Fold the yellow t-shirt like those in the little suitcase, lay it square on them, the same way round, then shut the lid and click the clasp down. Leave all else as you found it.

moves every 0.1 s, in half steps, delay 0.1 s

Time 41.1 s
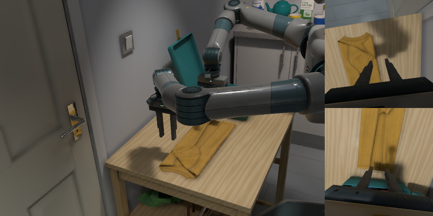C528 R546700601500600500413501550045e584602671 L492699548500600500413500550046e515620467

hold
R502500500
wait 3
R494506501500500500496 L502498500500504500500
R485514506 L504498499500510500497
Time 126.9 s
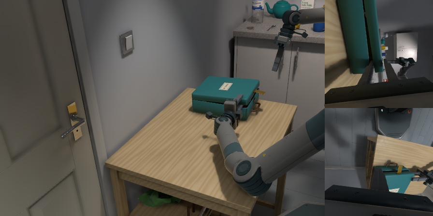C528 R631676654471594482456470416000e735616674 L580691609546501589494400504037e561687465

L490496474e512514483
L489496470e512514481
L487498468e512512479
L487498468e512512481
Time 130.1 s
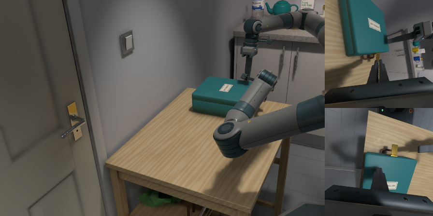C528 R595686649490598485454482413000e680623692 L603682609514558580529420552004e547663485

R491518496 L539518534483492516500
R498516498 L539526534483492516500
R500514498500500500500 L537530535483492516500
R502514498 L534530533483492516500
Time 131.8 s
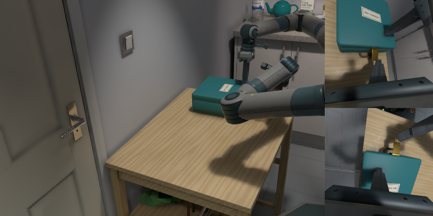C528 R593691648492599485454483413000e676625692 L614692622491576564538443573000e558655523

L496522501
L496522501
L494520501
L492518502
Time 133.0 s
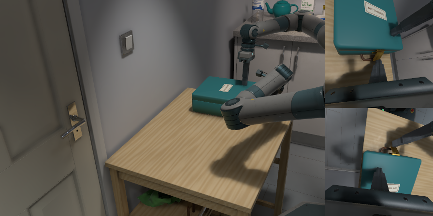C528 R593691648492599485454483413000e676625692 L610701624491576564538443573000e558659520

L485506506e501506496
L485504506e502504498
L487502505
L489500505
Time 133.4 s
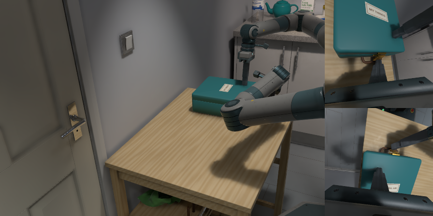C528 R593691648492599485454483413000e676625692 L607703625491576564538443573000e558660519

L491498504
L493498504
L494498501
L494498501
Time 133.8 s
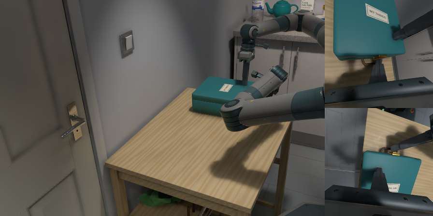C528 R593691648492599485454483413000e676625692 L606703626492576564538443573000e557660518

L492498502
hold
hold
L497496497
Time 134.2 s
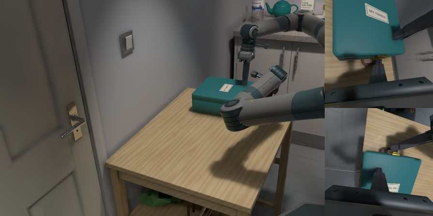C528 R593691648492599485454483413000e676625692 L606703626492576564538443573000e557660518

R502504498 L503494493
R502500498 L511490487
R504494499 L520486481
R504486501 L525482476
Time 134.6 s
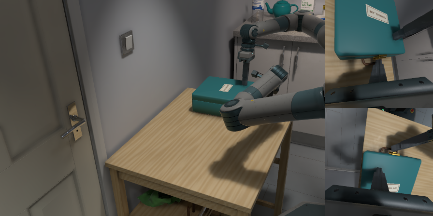C528 R593691648492599485454483413000e676625692 L606702626492576564538443573000e557660518

R506476501 L522478472500500500511
R509466502 L516474470
R509462502500500500513 L511470467498500500514
R511460504 L506462462
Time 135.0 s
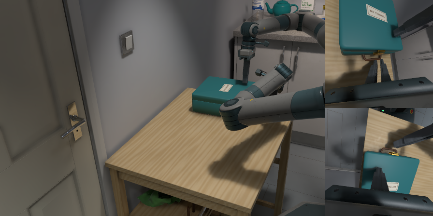C528 R594687649492599485454483413000e677624693 L609699621491576564538443573023e557659518

R515460505500500500517 L501452459500500500511
R518456508 L498444453
R523452511502500500513 L497440449500500500511
R527450512 L496436448
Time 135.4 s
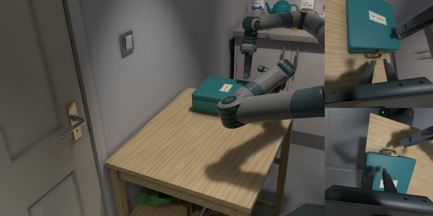C528 R596681650492599485454483413039e679622692 L609691615491576564538443573045e554655516

R529448512500500500514 L496434448500500502512
R530448514500500500500 L494436448
R529452512500500500513 L495438450500500500511e481464478
R527456512 L496444456e483470479
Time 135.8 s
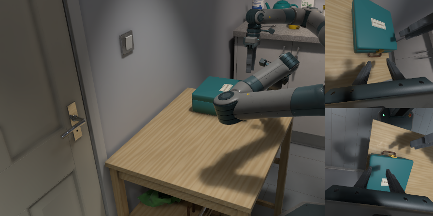C528 R600673653492599485454483413066e683621692 L609681607491576564538443573068e550648512

R525462511500500498513 L495452462498500500512e484470483
R520470508 L497464470e489478488
R515478505 L497474478
R509486502 L499484486
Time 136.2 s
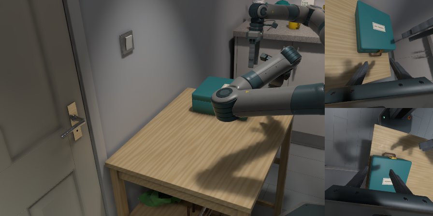C528 R604667655492599485454483413080e687619692 L608674601491576564538443573080e548643510

hold
hold
hold
hold
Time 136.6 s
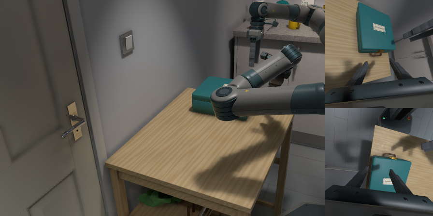C528 R605666655493599485454483413080e688619692 L607672600491577564538443573080e547642509

hold
hold
hold
hold
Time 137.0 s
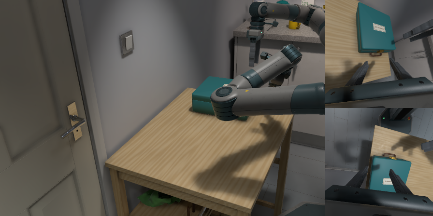C528 R605666655493599485454483413080e688619692 L607672600491577564538443573080e547642509

hold
hold
hold
hold
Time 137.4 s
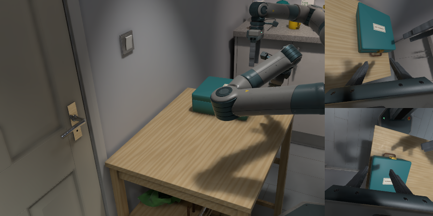C528 R605666655493599485454483413080e688619692 L607672600491577564538443573080e547642509

done
